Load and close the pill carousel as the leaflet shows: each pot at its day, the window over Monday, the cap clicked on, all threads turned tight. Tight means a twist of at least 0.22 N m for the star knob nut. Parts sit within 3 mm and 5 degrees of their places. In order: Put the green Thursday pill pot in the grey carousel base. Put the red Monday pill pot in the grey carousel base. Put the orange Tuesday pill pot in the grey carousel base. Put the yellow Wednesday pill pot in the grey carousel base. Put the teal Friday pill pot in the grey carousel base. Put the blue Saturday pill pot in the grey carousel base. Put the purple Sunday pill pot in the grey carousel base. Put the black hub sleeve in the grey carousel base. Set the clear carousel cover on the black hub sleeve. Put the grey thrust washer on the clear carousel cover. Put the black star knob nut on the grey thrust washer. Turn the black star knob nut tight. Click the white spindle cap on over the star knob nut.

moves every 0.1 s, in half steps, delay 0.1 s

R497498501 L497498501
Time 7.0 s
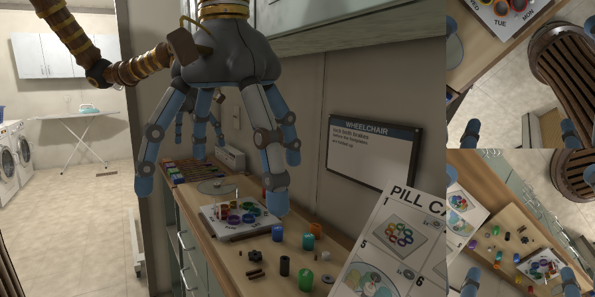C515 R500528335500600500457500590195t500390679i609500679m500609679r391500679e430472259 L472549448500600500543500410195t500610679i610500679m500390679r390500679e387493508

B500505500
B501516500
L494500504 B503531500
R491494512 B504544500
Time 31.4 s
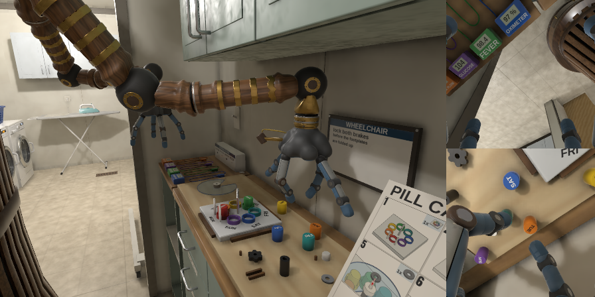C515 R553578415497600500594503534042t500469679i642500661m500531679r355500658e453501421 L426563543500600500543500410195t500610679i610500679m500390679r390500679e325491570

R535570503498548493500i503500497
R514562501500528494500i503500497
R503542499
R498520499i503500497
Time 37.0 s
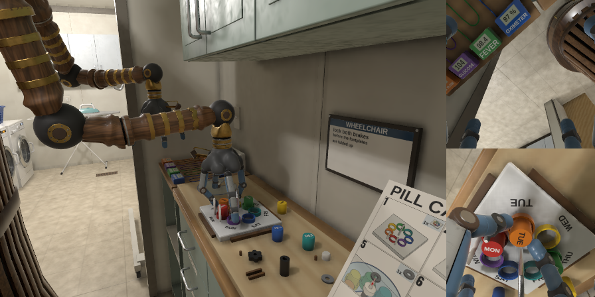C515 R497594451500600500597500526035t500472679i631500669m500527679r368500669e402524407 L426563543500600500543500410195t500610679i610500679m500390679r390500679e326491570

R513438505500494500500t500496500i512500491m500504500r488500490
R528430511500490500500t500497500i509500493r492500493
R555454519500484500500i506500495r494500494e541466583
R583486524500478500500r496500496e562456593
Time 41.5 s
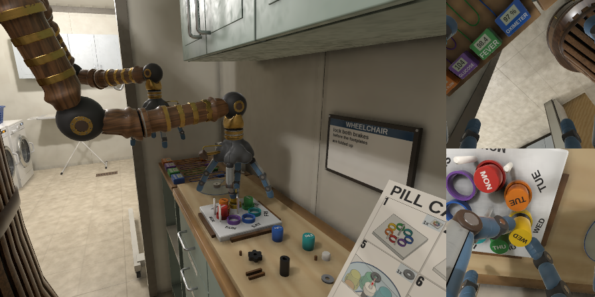C515 R506590457499600500526500597025t500477678i621500676m500522678r383500677e412521413 L426563543500600500543500410195t500610679i610500679m500390679r390500679e326491570

R499508497
R501518498
R501520498
R501516498t500506498m500492497r501500500
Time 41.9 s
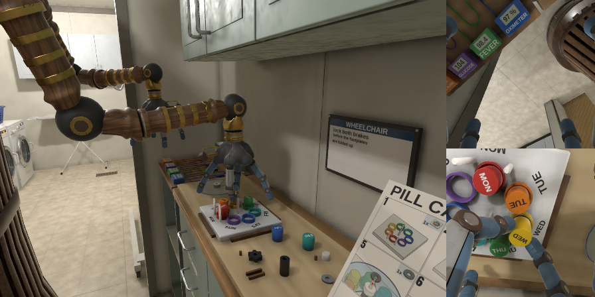C515 R506593457499600500526500597025t500477678i620500676m500522678r383500677e412521413 L426563543500600500543500410195t500610679i610500679m500390679r390500679e326491570

R499512497t500502499m500497499
R499508497t500499500m500501500r499500500
Rr499500500
Rt500498500m500502500
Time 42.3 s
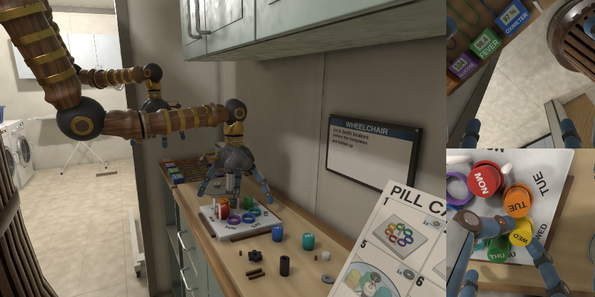C515 R506596458499600500526500597028t500476678i620500676m500523679r383500677e412521413 L426563543500600500543500410195t500610679i610500679m500390679r390500679e326491570

Rt500497500m500502500
hold
R500496496i506500497m500502500r493500496
R498480495i514500491m500502500r484500491
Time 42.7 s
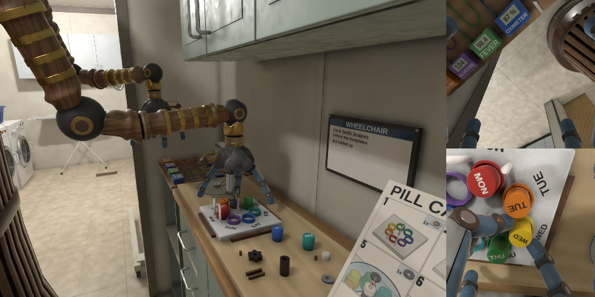C515 R506596457499600500526500597033t500473678i622500675m500526679r382500676e412521413 L426563543500600500543500410195t500610679i610500679m500390679r390500679e326491570

R500460496t500498500i518500488m500504500r479500487
R499434497t500496500i516500488m500505500r484500489
R501418496i512500490r487500490
R517420485498502499500i508500493r491500493
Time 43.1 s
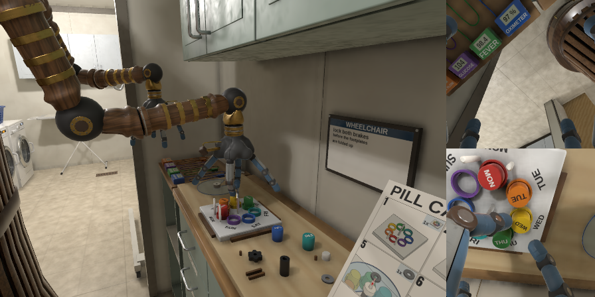C515 R507583457500600501526499597041t500470678i640500662m500530678r361500663e412521413 L426563543500600500543500410195t500610679i610500679m500390679r390500679e326491570

R534434473e525484534
R555470457500502500500i503500498r497500497e536480534
R572506442500504500500
R576522433r499500499
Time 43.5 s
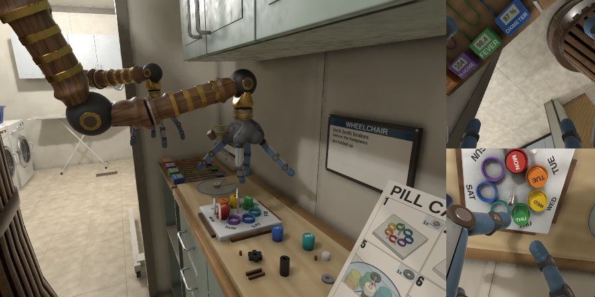C515 R518576449500600500528500596042t500469678i646500657m500531679r357500660e419518418 L426563543500600500543500410195t500610679i610500679m500390679r390500679e326491570

R573522430500502500500
R568522426r497500497
R565522422499504497500r496500497
R559522420
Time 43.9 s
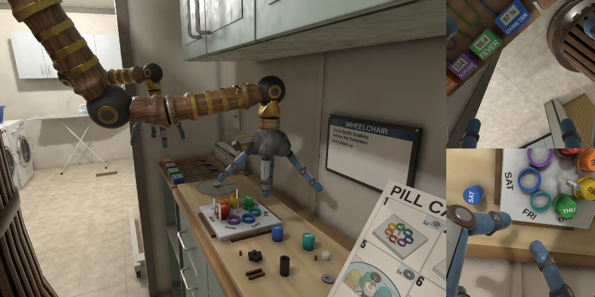C515 R534581433499600500529500596043t500469678i646500658m500531679r357500660e431514418 L427563543500600500543500410195t500610679i610500679m500390679r390500679e326491570

R556524417r497500497e550482492
R555524414499502497500r499500499e551482490
R551524415499504497500e550482483
R543524418e546484477
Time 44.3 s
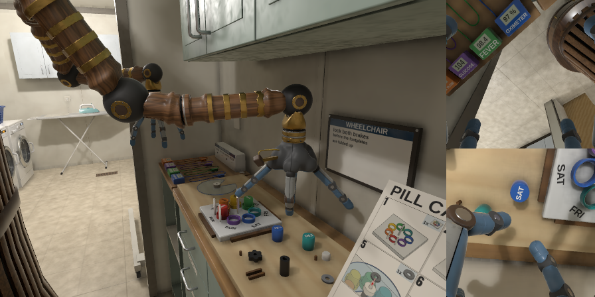C515 R546586415499600500531500595043t500469678i646500658m500531679r354500657e442510415 L426563543500600500543500410195t500610679i610500679m500390679r390500679e326491570

R534526425499502497500e539484477
R522528450
R510526476499502497500
R501516492
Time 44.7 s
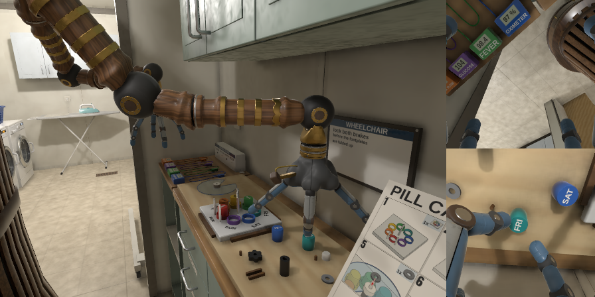C515 R551593404499600500532500595043t500469678i646500658m500531679r354500657e448508411 L427563543500600500543500410195t500610679i610500679m500390679r390500679e325491570

hold
hold
R499498497501500498500
hold
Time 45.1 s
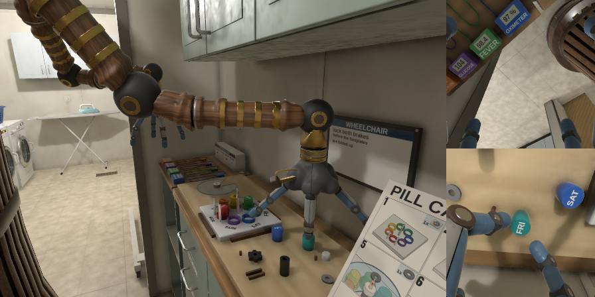C515 R551593404500600500532500595043t500469678i646500658m500531679r354500657e448508411 L426563543500600500543500410195t500610679i610500679m500390679r390500679e326491570

R497502497
R497518497
R499532497t500502500m500498500
R499528497t500507500m500492500
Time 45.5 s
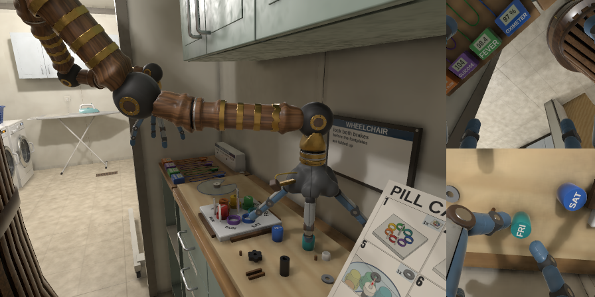C515 R551597404500600500532500595042t500469678i646500658m500531679r354500657e448508410 L426563543500600500543500410195t500610679i610500679m500390679r390500679e326491570

R498520499m500494500
Rt500503499i499500501m500495498r502500502
Rt500501500i500500499m500498500r499500500
R499498497t500504501m500496501
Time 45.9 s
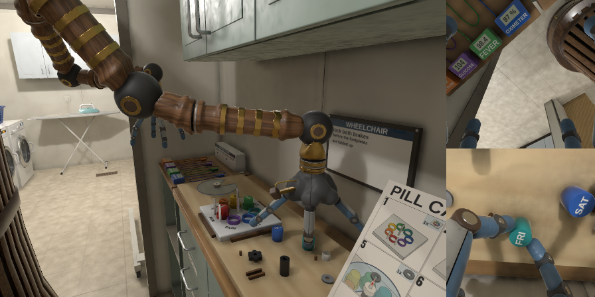C515 R551600404500600500532500595030t500475678i645500659m500524678r354500658e449508409 L427563543500600500543500410195t500610679i610500679m500390679r390500679e326491570

Rt500503501i501500499m500497501
R498496499t500499500m500498500
R496480500t500502498i503500497m500495497r501500500
R490462505502496501500t500506496i499500500m500491495r503500503
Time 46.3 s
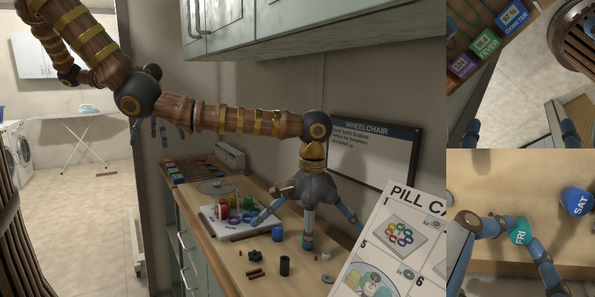C515 R551598404501600500532500595028t500475679i643500660m500523679r355500659e448508410 L426563543500600500543500410195t500610679i610500679m500390679r390500679e326491570

R473448515502476501500t500509496i495500504m500489494r507500506
R456444525499454502500i493500505r508500507
R442452537499442502500i494500504r509500507
R436466548501438503500i496500503r508500506e449526499
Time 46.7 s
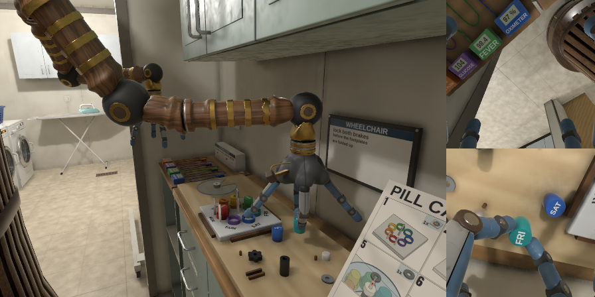C515 R543587410501600500504500600025t500477678i630500670m500522678r365500667e438514409 L426563543500600500543500410195t500610679i610500679m500390679r390500679e326491570

R438476555501436503500r505500504e451522498
R442478561501436503500e457518494
R444480566501436503500i501500499r502500501e465512495
R449482570501436503500
